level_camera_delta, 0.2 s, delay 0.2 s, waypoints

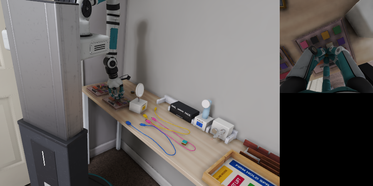R -96 582 1180, 23 97 7, -56 20 -81, 8, tips 0 -12 145, 12 -4 145, 8 10 145, -7 10 145, -11 -3 145. Base. Camera 625, 4 42 91, 100 -9 0

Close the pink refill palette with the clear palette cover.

R500504500500500500507t500522485i472509478m482476477r517475477l529509476 B499500500
